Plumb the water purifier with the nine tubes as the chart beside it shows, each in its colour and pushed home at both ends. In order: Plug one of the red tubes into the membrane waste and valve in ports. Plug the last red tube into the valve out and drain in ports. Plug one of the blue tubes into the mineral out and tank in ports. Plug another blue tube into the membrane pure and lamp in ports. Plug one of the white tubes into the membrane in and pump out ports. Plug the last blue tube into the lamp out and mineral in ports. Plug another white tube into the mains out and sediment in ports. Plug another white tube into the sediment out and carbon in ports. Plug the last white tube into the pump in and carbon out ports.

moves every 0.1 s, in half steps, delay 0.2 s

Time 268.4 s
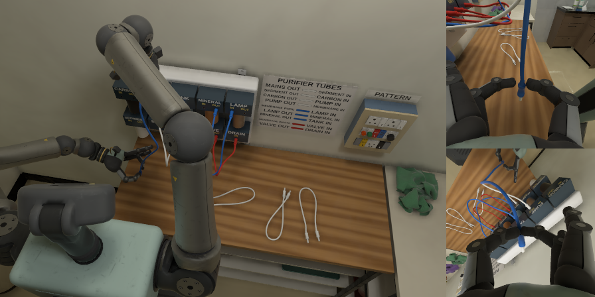C556 R449685430493597525437477574000t500490629i523577646m500507631r477577646e487636344 L426789415590535475472504404014t500518629i523398629m500486631r477399630e311726382

Lt500496500m500505500
Lt500498498m500505497
Lt500493494i500503502m500512491r500502501
Lt500490493i500507506m500516489r500506505
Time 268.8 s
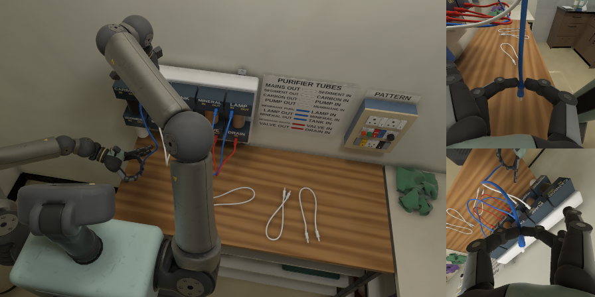C556 R449685430493597525437477574000t500490629i523577646m500507631r477577646e487636344 L426789415590535476472504404006t500514630i523398629m500491631r477399630e311726382

Li500509507m500515491r500508506
Lt500491496i500507505r500506504
Li500505503r500504503
Li500501501m500514492
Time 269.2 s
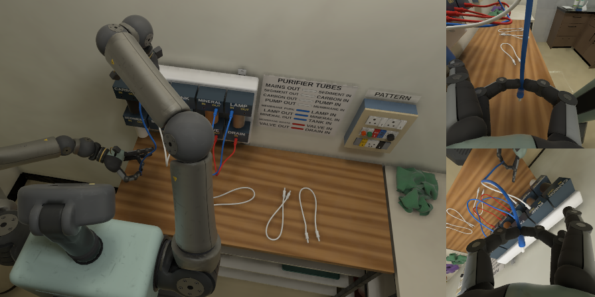C556 R449685430493597525437477574000t500490629i523577646m500507631r477577646e487636344 L426789415590535476472504404002t500513628i523407637m500493629r477408638e311726382

Lr500499499
hold
hold
Lt500491495i500500499m500515491r500503502
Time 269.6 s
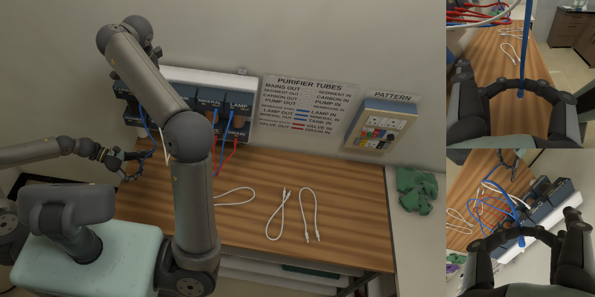C556 R449685430493597525437477574000t500490629i523577646m500507631r477577646e487636344 L426789415590535476472504404002t500512628i523412641m500493630r477412640e311726382

Lr500505503
hold
Lt500490495r500502501
hold
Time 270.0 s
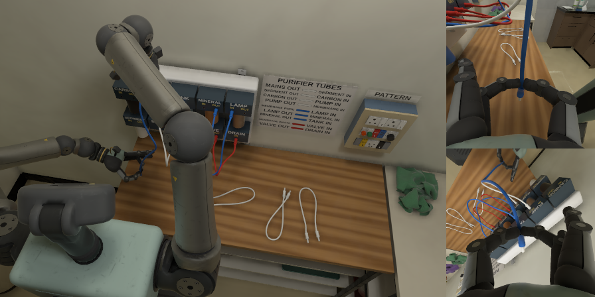C556 R449685430493597525437477574000t500490629i523577646m500507631r477577646e487636344 L426789415590535476472504404001t500513628i523415642m500493630r477415642e311726382

Lr500501500
hold
Lr500502501 B501499500
Li500495497r500503502 B500491500
L502498498 B499477500
B499466499
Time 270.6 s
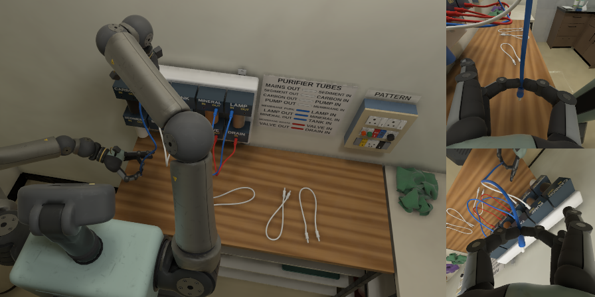C556 R449685430493597525437477574000t500490629i523577646m500507631r477577646e487636344 L426789415591535476472504404001t500512629i523416643m500493630r477417643e312726382

Lr500500499 B499467499
R513498495500500502500 B499479499
R492500498
Lr500503501
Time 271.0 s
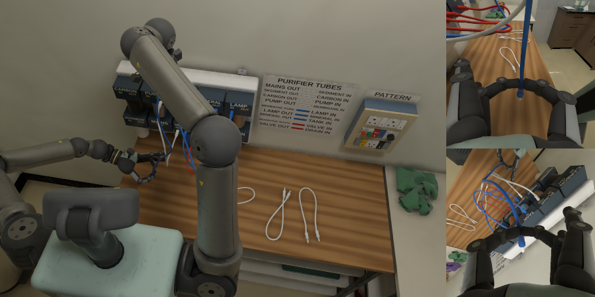C556 R465684427493597525437476574000t500490629i523577646m500507631r477577646e500636341 L442789412590536475472504404001t500512629i523412640m500493630r477420644e324726380

hold
hold
hold
hold
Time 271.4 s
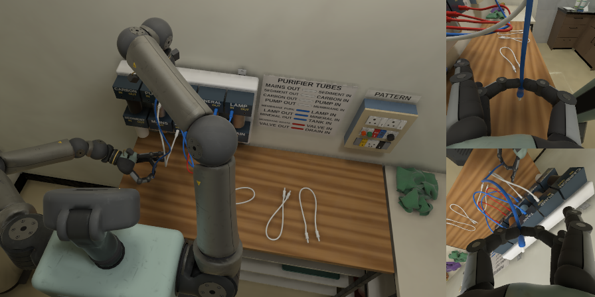C556 R460685428494597524436478574000t500490629i523577646m500507631r477577646e500636341 L438790413591534476472504404001t500512629i523411640m500493630r477422645e325726379

hold
hold
hold
hold
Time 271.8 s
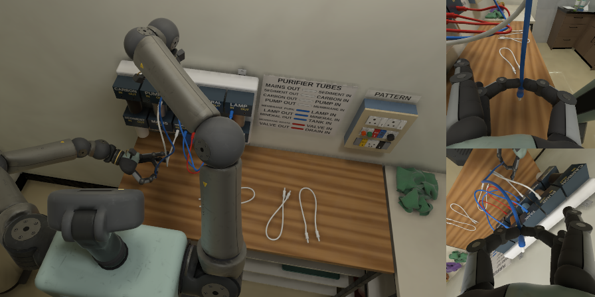C556 R464685427493597524437477574000t500490629i523577646m500507631r477577646e501636341 L441789413590535475472504404001t500512629i523411640m500493630r477423645e325726379

R503498496
hold
hold
hold
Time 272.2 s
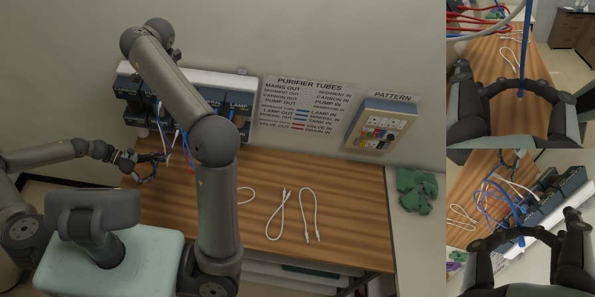C556 R462685427493597524437477574000t500490629i523577646m500507631r477577646e500636341 L440789413590535475472504404001t500512629i523411640m500493630r477423645e325726379

hold
L500498498
R507504495500498500500 L496490499504504501500
R520516492502494502500 L485476501511508504500
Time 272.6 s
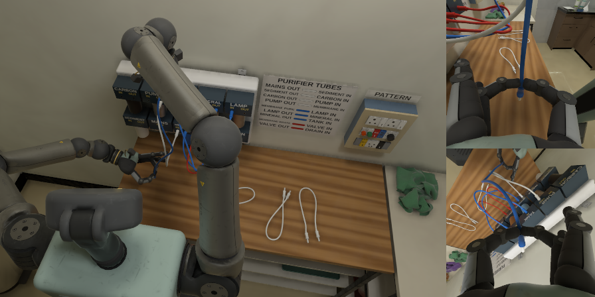C556 R463685427493597524437477574000t500490629i523577646m500507631r477577646e500636341 L440789413590535475472504404001t500512629i523411640m500493630r477423645e325726379

R533528489501490504500 L474460505517514508500
R544536485501488506500 L466446505522520511500
R546542483503486507500 L460442508526522512500t500489493m500517489
R546542483503484505500t500509494i500501499m500485490r500502499 L457440509526522512500
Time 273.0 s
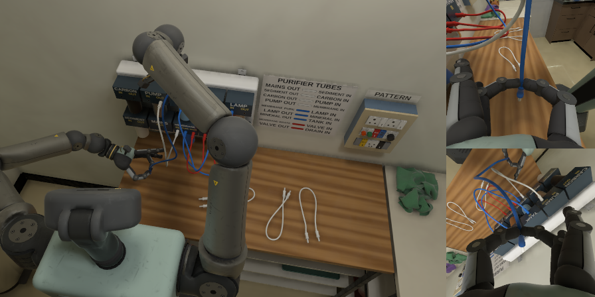C556 R467689426490597524433476570000t500490629i523577646m500507631r477577646e509636341 L435783414587541472464512407001t500512629i523411640m500493630r477423645e324721379

R544542485503484505500t500506496i500503498m500489493r500504498 L457438509526524512500t500487492m500520486
R544542487501484506500t500504498i500507496m500493496r500508496 L455438509526524512500t500485490m500522483e508436502
R546542485501484506500i500510495r500510495 L460440508524524511500t500484489m500525481e505436503
R548544486501486504500t500505497i500510495m500492495r500510495 L464440507526524512500t500482487m500527478e512442502
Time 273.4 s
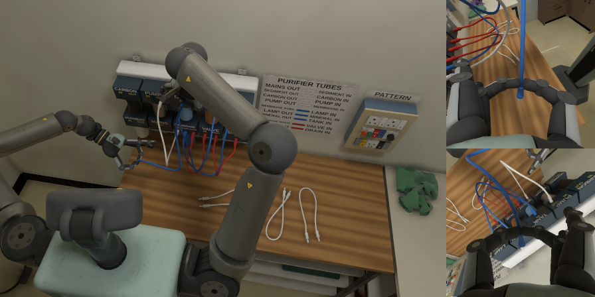C556 R477699423484595525427471562000t500489629i523579645m500507632r477579645e528640340 L426770416578554468448526419001t500512628i523411640m500493630r477423645e322709378

R546542485503486505500i500507496m500491495 L475440503526524512500t500481486m500529475e518442504
R546542485503484505500t500506496i500503498m500490494 L486438499526522512500e520440502
R548544484501484504500i500500499r500502499 L497436495526522512500t500481486
R546542485501486506500t500507496i500499501m500489493e546528487 L510436492526524512500t500482487m500528477
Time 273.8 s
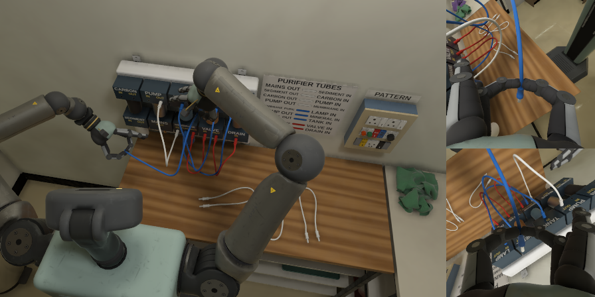C556 R486709421477594524421468552001t500489630i523589639m500508632r477590639e542646338 L418757418567566467433536435000t500511628i523411640m500493630r477423645e323696377

R546542487501486506500i500498501m500488492r500502499 L525436489524524511500t500485490i500502501m500524482r500503501
R546542485503486505500 L537440487524522511500t500488492i500503502m500520487r500506502
R546542485503484505500t500508495i500497502m500486492 L545444489526522512500t500491495i500502501m500516491r500504502
R544542485501484504500t500509495i500497502m500486491e546544497 L551452492526522512500r500500501
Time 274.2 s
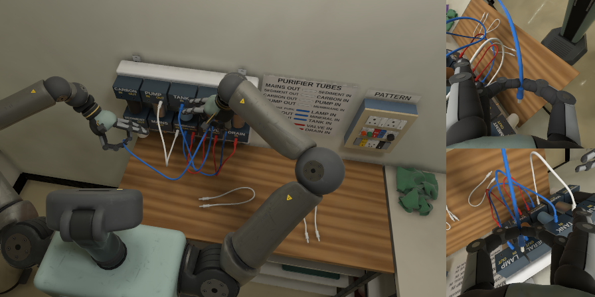C556 R496719418471593521417464543001t500489630i523588640m500507632r477592638e554653335 L421744416556578471420540455000t500511628i523413641m500493630r477424646e328684377

R544544487501486504500 L555458499527524510500t500490494i500499499m500516490r500497499
R545544489503486505500t500506496m500490494 L562466505527524510500
R545542491503484505500t500504498i500502499m500493496r500503498e536546495 L568472508525522509500e579446514
R544542495501486504500i500505497r500504497e528544502 L569476510525522509500
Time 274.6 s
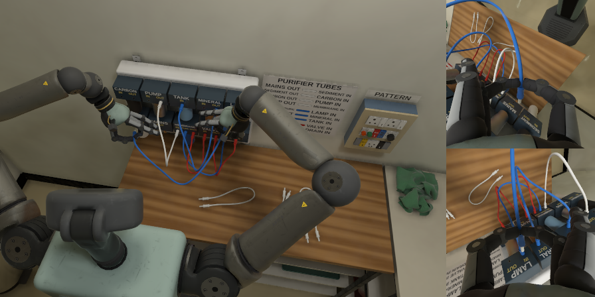C556 R506729416465592519414460532000t500489630i523585642m500507632r477592638e564661332 L432734416544587478411540478001t500512629i523417644m500493631r477425646e339672380

R543540511501488504500t500504497i500506496r500504496 L571478513526522512500
R537532528502490502500e502526527 L569480512527522510500
R528524543502492502500i500504497r500503497e491522541 L569480514527522510500i500495497r500499500
R518514553 L567482514527522510500
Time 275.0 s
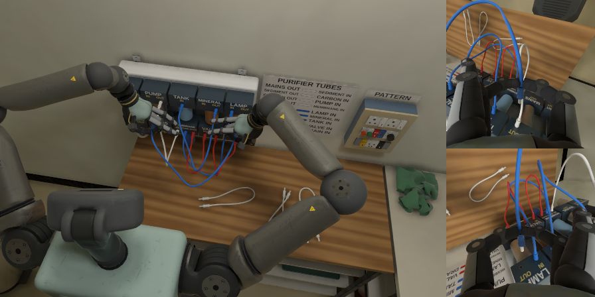C556 R516738417460590517413457522001t500489630i523590639m500508632r477594637e570670331 L448729419533594489406534501001t500512629i523417644m500493631r477424646e357661382

R510506549500498500500 L559484512523520509500
R503502535 L542486507517514506500
R500500520 L522490503510508502500
L506494499
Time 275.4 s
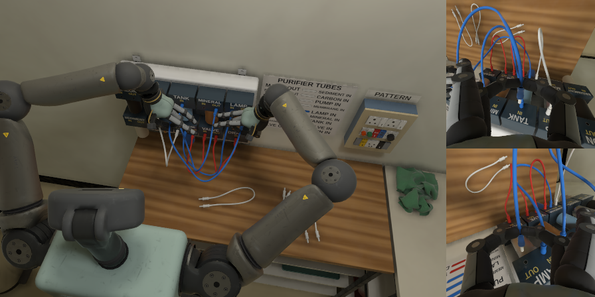C556 R520741428458589515413456520001t500489630i523593637m500508632r477592638e567673340 L463726423526597502405525521001t500512629i523413641m500493631r477423646e376653381

R496496499 L498498498502500498500
hold
hold
hold
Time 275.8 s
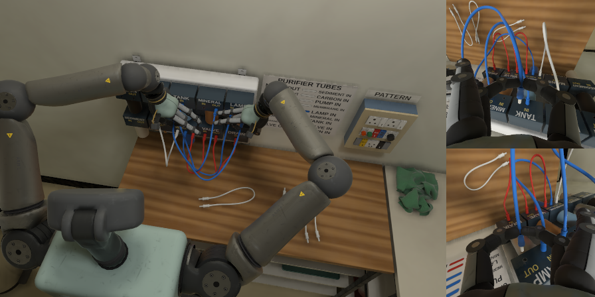C556 R520741430458590515412456520001t500489630i523593637m500508632r477592638e565672342 L465725423525597505406523524001t500512629i523412641m500493631r477423646e379652380

hold
hold
R494498499 L495498497
R492498498
L495498497
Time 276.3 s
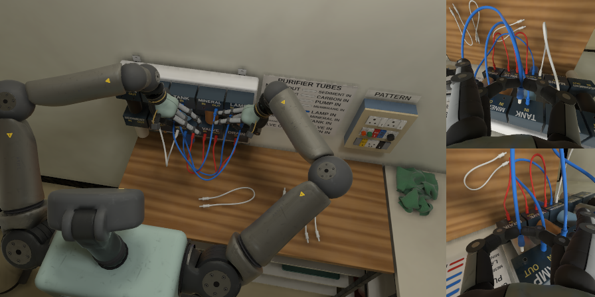C556 R520741430458589516413456520001t500489630i523593637m500508632r477592638e565673342 L465725423525597505406524524001t500512629i523412641m500493631r477423646e379652381

hold
hold
R501490506
R505482515
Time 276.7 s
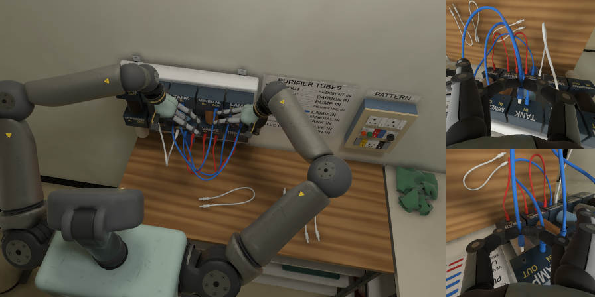C556 R519741430458589515413456520001t500489630i523593636m500508632r477592638e565673342 L464725423525597505406524524001t500512629i523412641m500493631r477423646e379652380

R503486517
R499496514
R498500510
R498500508502498498500
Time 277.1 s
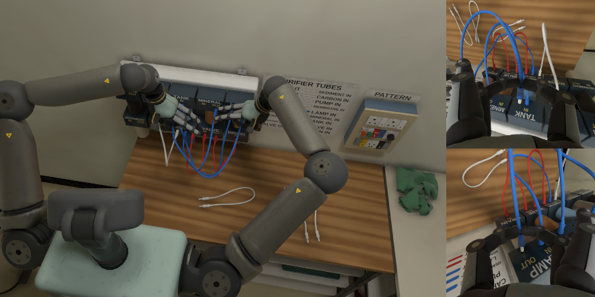C556 R521739434458590515413456520001t500489630i523593636m500508632r477592638e563671345 L464725423525597505406524524001t500512629i523412641m500493631r477423646e379652380

R503492507507488497500
R507482506511480496500
R507480508509484496500e489498512
R504484511t500505497
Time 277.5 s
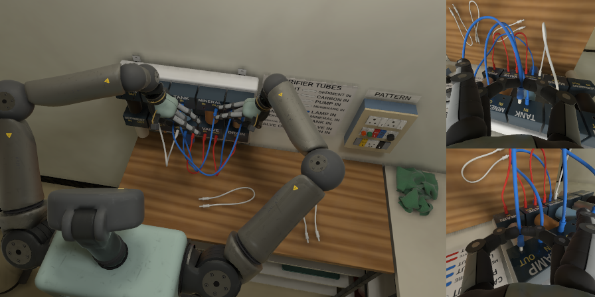C556 R521739436458590515411456513001t500489630i523593636m500508632r477592638e561671346 L464725423525597505406524524001t500512629i523412641m500493631r477423646e379652380

R501492515m500492495
R499492514t500506496m500491495
Rt500507496m500490494
hold
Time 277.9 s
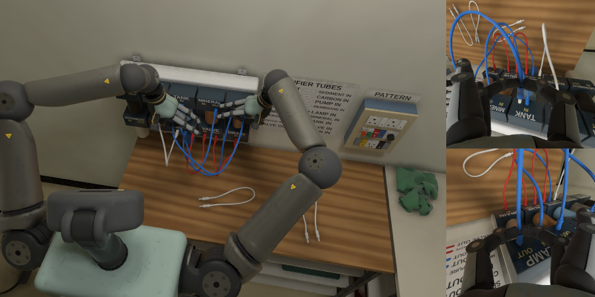C556 R523737437459590515410457508001t500488630i523593636m500507632r477592638e560671348 L464725423525597505406524524001t500512629i523412641m500493631r477423646e379652381

Rt500508495m500489493
Rm500488492
Rt500509494m500487492
hold
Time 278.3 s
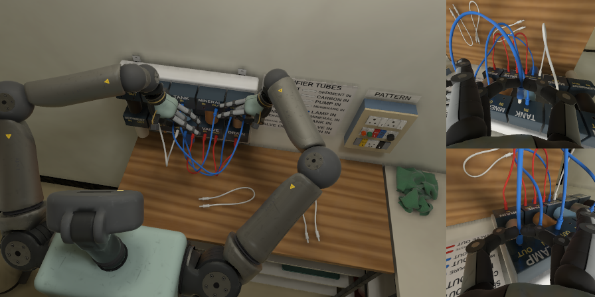C556 R523736437459590515410457508001t500488630i523593636m500507632r477592638e559671348 L464725423525597505406524524001t500512629i523412641m500493631r477423646e379652381

R498494512t500510494i500499501m500486491r500504497
R499498516t500511493m500485490
R497502522
R497502524i500498501m500484489
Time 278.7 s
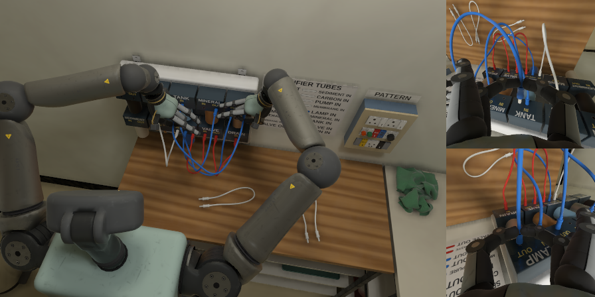C556 R523736437459590515410457508001t500488630i523593637m500507632r477593637e559671349 L464725423525597505406524524001t500512629i523412641m500493631r477423646e379652381

R497498522t500512492i500498501m500483488r500502499 L498500502
R501494525
R505488526t500513492i500499501m500482487
R506486528t500513491i500498501m500481486r500499500
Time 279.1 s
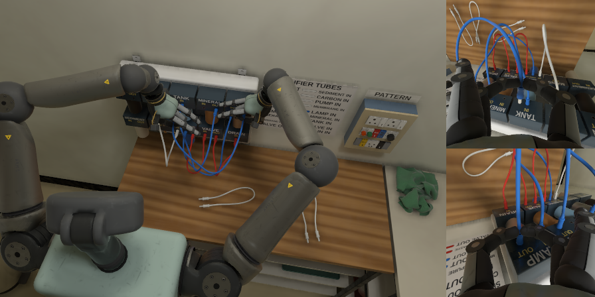C556 R523737438459590515410457508001t500488630i523590638m500507632r477595636e558671350 L464724422525597505406524524001t500512629i523412641m500493631r477423646e379652381

R506484530
R506484530t500514490i500498501m500479485r500496502
R504486527t500515489i500499501m500479483r500494504
R500492510t500516489i500499501m500478483
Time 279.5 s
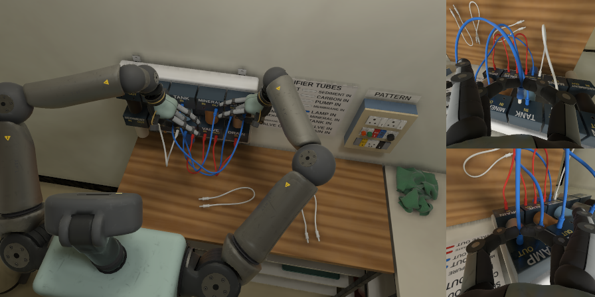C556 R523737438458590514410457509001t500488631i523588639m500507632r477593636e557671351 L464724422526597505406524524001t500512629i523412641m500493631r477423646e379652381

R495498495t500517488i500498501m500477482r500495503
R494498491
R491498492i500498501m500476480r500497501
Rt500518487m500475480r500498501
